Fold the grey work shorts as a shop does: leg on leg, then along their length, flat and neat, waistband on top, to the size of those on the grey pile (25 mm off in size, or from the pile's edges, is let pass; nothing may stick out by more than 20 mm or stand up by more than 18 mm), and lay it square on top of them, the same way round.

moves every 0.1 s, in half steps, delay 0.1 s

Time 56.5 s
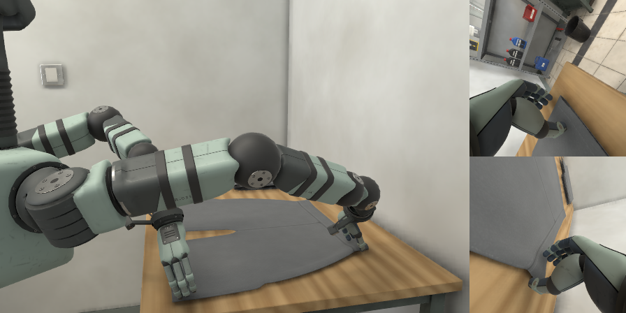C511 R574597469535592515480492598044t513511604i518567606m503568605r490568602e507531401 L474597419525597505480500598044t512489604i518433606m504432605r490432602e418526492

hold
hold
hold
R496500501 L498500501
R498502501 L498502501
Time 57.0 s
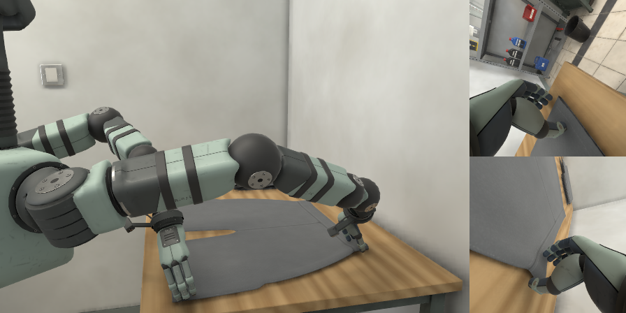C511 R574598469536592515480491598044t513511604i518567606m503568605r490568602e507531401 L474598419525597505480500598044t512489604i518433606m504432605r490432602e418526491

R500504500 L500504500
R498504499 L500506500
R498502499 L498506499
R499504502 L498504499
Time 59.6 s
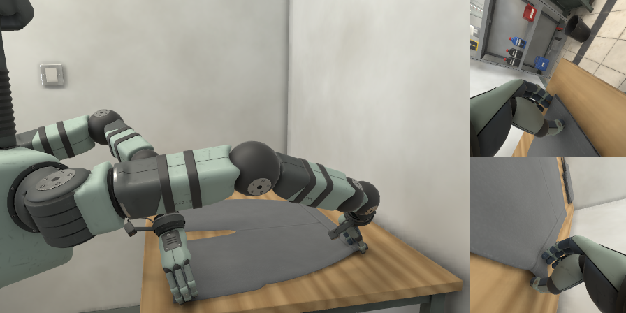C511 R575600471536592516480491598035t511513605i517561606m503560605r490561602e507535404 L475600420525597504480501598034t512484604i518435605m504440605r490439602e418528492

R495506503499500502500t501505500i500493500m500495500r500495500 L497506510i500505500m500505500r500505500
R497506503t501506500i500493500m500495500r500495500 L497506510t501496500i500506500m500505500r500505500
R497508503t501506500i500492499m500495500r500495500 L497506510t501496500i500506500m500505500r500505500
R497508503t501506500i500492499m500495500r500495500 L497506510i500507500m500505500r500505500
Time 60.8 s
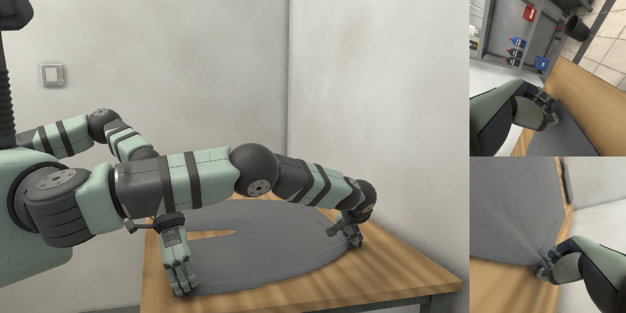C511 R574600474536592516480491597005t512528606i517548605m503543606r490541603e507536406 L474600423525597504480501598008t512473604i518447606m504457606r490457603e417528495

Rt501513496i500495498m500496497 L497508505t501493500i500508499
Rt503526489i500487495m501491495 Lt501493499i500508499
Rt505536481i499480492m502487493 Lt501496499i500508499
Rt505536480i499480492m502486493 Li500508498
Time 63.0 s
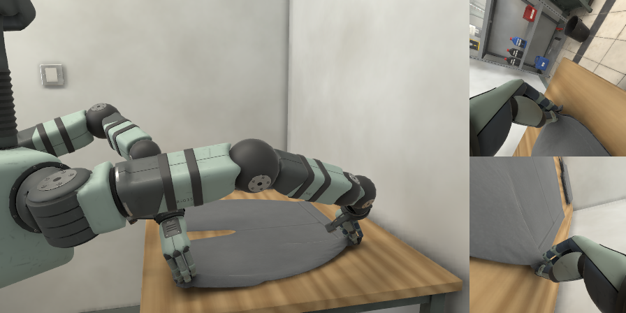C511 R574598475535592515480491598000t514531606i520545605m502543607r490538602e507534406 L474595425525597505480500598000t508470605i516459605m502458608r490462603e415524495

R493480502 L497470503
R495480503 L498470501t505478492
R495482503 L497474503
R495484503 L497478503
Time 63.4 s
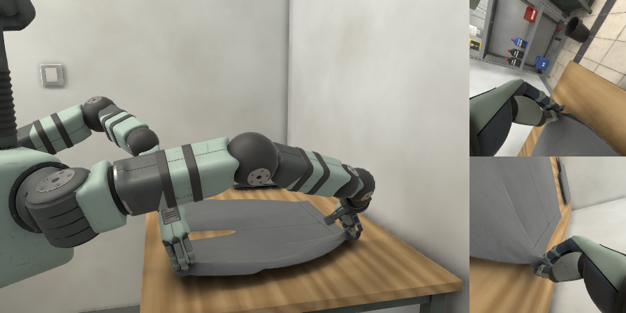C511 R573594475535592515481491598000t514531606i518546606m505542607r490538602e506531406 L474588426525597506480499598000t510470606i519459605m505457608r490462603e413519495

R496486501499500502500 L498480501
R496488501 L498484501
L496490501
L496496499
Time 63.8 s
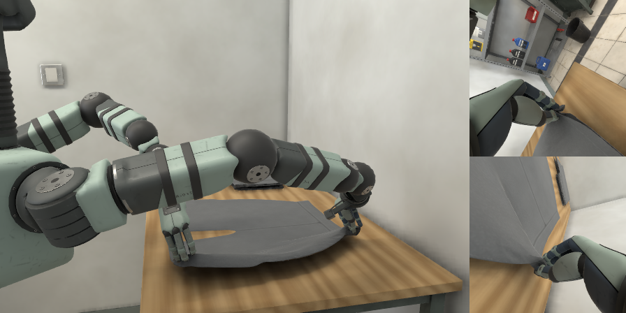C511 R573591476534593515481491598000t515531606i517546606m505542607r490538602e506530406 L474584426525597506480499598000t510470606i519459605m505457608r490462603e412517495

hold
hold
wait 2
R496492499499500498500 L497488503
R496488501 L496478507501502498500
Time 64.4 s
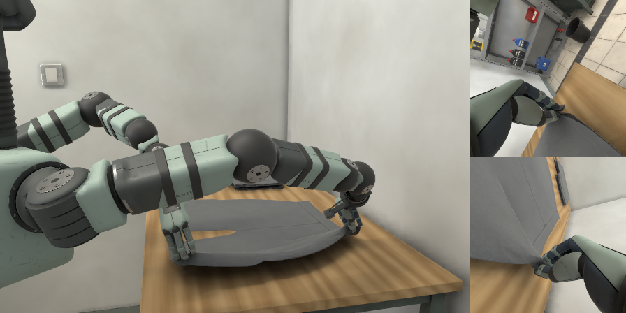C511 R573591476534593515481491598000t515531606i517546606m505542607r490538602e506530406 L474584426525597506480499598000t510470606i519459605m505457608r490462603e412517495

R493486502 L495472511
R493488502498500499500 L494470513e491494510
R495486503497500497500 L494468515
R495486503 L493466517
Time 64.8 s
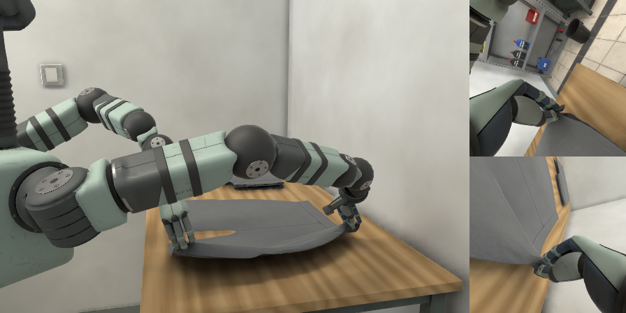C511 R573589477535593514480493598000t515531606i517546606m505542607r490538602e505528407 L474579429525597506481499598000t510470606i519459605m505457608r490462603e410514497

R493484504 L493464519
R493484504498500499500 L494462523
R493484504497500497500 L493460525
R494484507 L493460527
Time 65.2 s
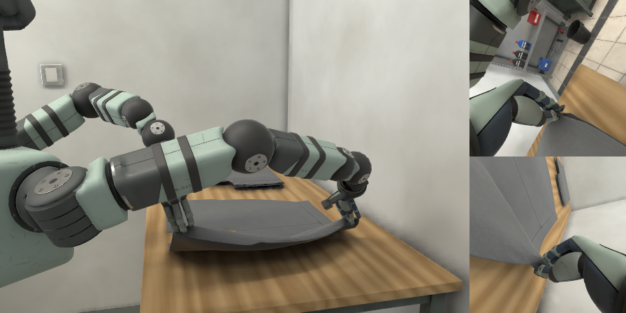C511 R572586478536592513480494598000t515531606i517546606m505542607r490538602e505526408 L473571433525597505481500598000t510470606i519459605m505457608r490462603e406511499

R494484507499500498500 L492460529
R494484507497500497500 L492460531
R492484506 L492462531
R492482508498502499500 L491462535498500499500
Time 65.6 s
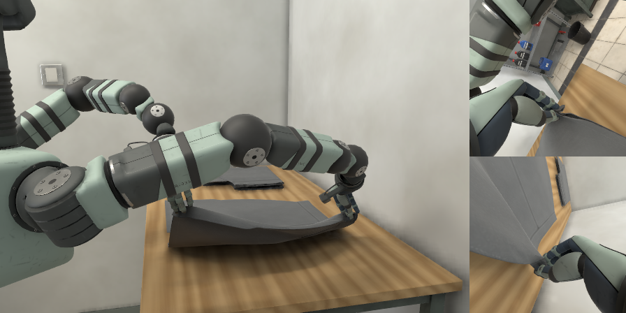C511 R572583479538592511480497598000t515531606i517546606m505542607r490538602e504524409 L472562439525597505481500598000t510470606i519459605m505457608r490462603e401507501

R494484509496502499500 L490462537
R493484511497502497500 L490462539496500499500
R493486511 L490464539
R494488509499502498500 L490466539498500499500
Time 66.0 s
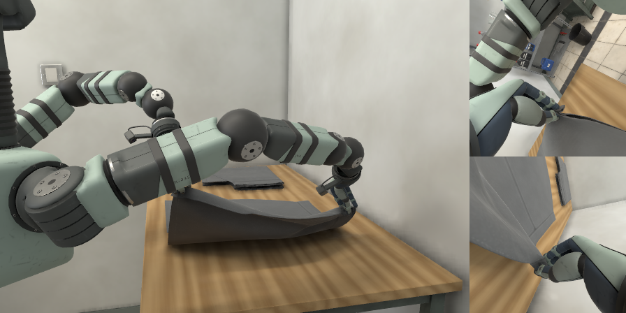C511 R571580481539592508481499598000t515531606i517546606m505542607r490538602e502522411 L470554448526597503481502598000t510470606i519459605m505457608r490462603e395504505

R494488509 L492468539
R491488510498502499500 L492470539498500499500
R493488511496502499500 L490472539e484502514
R494488509 L490474537498500499500
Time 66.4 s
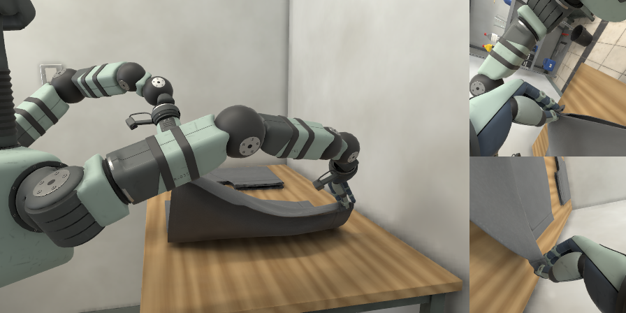C511 R570578484540591507483500598000t515531606i517546606m505542607r490538602e501521413 L469547456526597502481503598000t510470606i520459605m505457608r490462603e390502507

R494490507 L491478533
R495492505499500498500 L491482527
R495496503 L494488515
R496496501 L497494505
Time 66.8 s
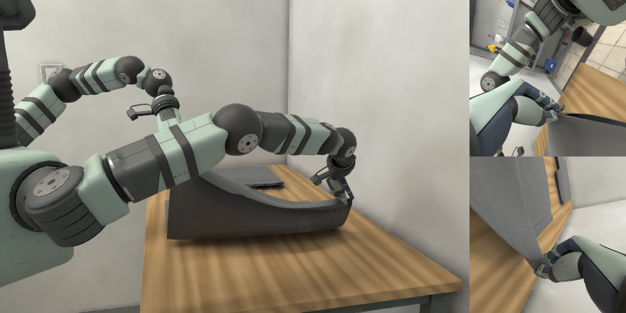C511 R570577485541591505483502599000t515531606i517546606m505542607r490538602e500520415 L468543464526596501481504598000t510470606i520459605m505457608r490462603e387502509

hold
hold
hold
hold
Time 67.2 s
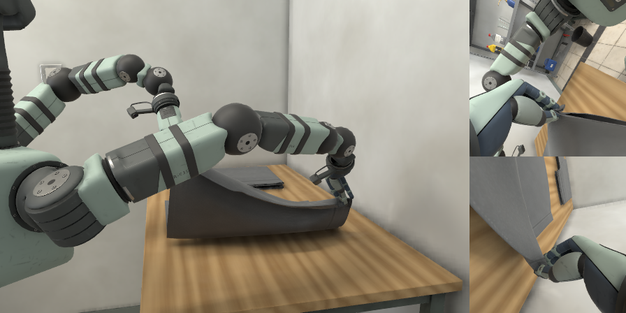C511 R570576486541591505483503599000t515531606i517546606m505542607r490538602e500520415 L468542464526597501481504598000t510470606i520459605m506457608r490462603e386501509

hold
L496498499498500499500
hold
hold
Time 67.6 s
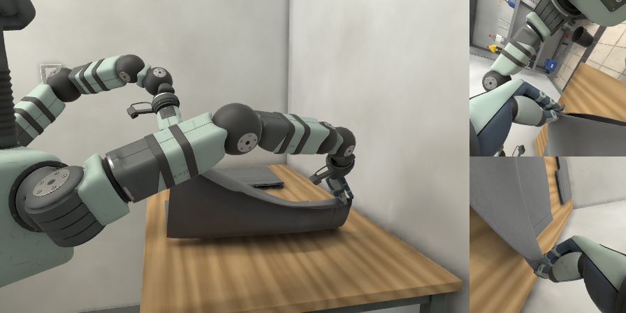C511 R570576486541591505483503599000t515531606i517546606m505542607r490538602e500520415 L468542464526596500481505598000t510470606i520459605m506457608r490462603e386501509

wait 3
B501501500
B506507500
B514517500
B522528500
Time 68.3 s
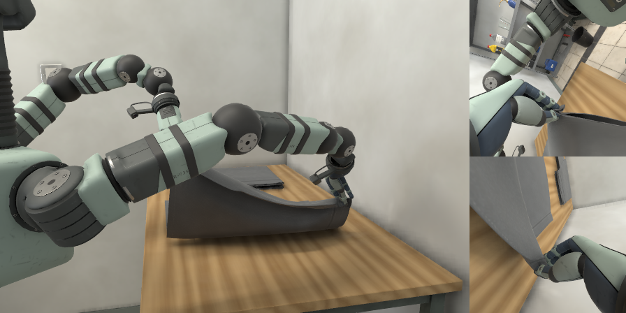C511 R570576486541591505483502599000t515531606i517546606m505542607r490538602e500520417 L468542465526597501481505598000t510470606i520459605m506457608r490462603e386502511

B529537500
B535543500
B538546500
B538547500
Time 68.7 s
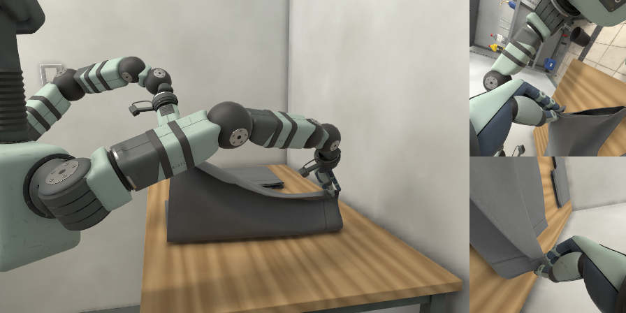C511 R566576506541591505483503599000t515531606i517546606m505542607r490538602e496520436 L464542485526596500481505598000t510470606i520459605m506457608r490462603e382502530

B537546500
B534541500
B529535500
B522527500
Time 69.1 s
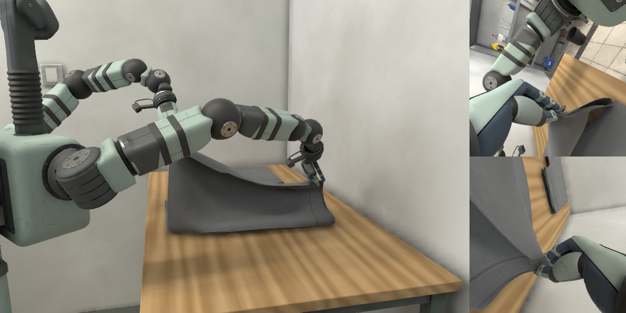C511 R561576532541591504483503599000t515531606i517546606m505542607r490538602e492520461 L459542510526596500481505598000t510470606i520459605m506457608r490462603e378502555

B514517500
B505507500
hold
hold
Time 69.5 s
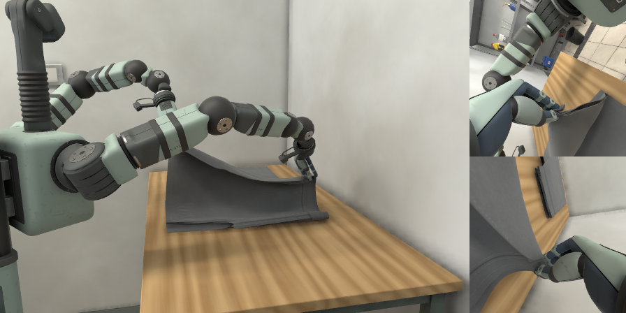C511 R559576543541591504483503599000t515531606i517546606m505542607r490538602e489519471 L457542521526596500481506598000t510470606i520459605m506457608r490462602e375501566

hold
hold
hold
hold
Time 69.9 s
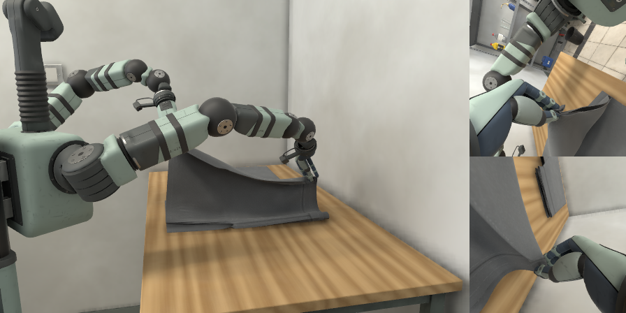C511 R559576541541591505483502599000t515531606i517546606m505542607r490538602e489520471 L457542520526597500481505598000t510470606i520459605m506457608r490462603e376502565

hold
hold
hold
hold
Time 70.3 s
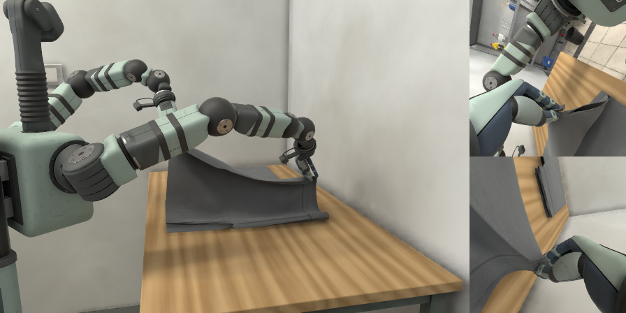C511 R559576541541591505483503599000t515531606i517546606m505542607r490538602e489520471 L457542520526596500481505598000t510470606i520459605m506457608r490462603e376502565

hold
hold
hold
hold
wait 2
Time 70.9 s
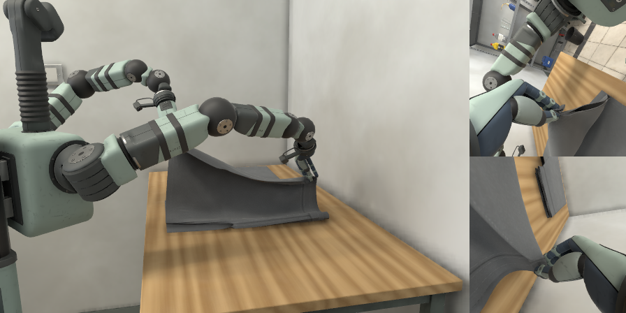C511 R559576541541591505483503599000t515531606i517546606m505542607r490538602e489520471 L457542520526597500481505598000t510470606i520459605m506457608r490462603e376502565

R496500501 L493504511498500499500
R495502505498500499500 L490510520496500499500
R496504507496502499500 L489516526496500499500
R496506507 L488516530496500499500
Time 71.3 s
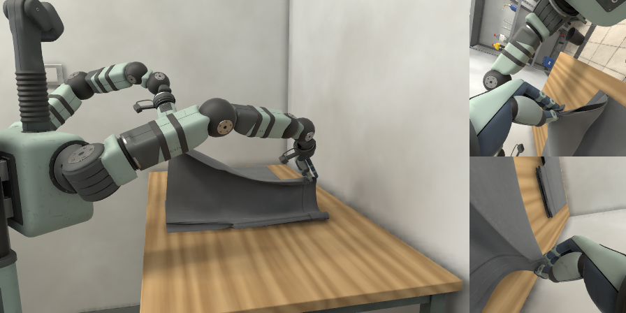C511 R559577542541591504483503599000t515531606i517546606m505542607r490538602e489520472 L456544523526596498481507598000t510470606i520459605m506457608r490462603e374503567

R494506507497500497500 L488518530494500498500
R494506507497500497500 L488520528494500498500
R496506507496502499500 L488522530494500498500
R496508507496502499500 L487522532494500498500
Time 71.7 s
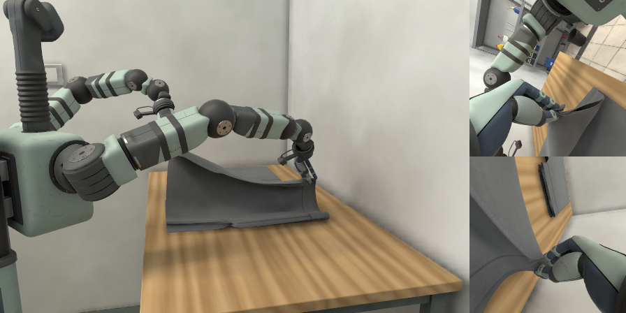C511 R559579544542591501484506599000t515531606i517546606m505542607r490538602e489521474 L454548529527596495481511598000t510470606i520459605m506457608r490462603e371507572

R495508509497502497500 L487526534494500498500
R496508507497502497500 L487528534494500498500
R496508507496502499500 L487528534494500498500
R494510507496502499500 L487532532494498498500
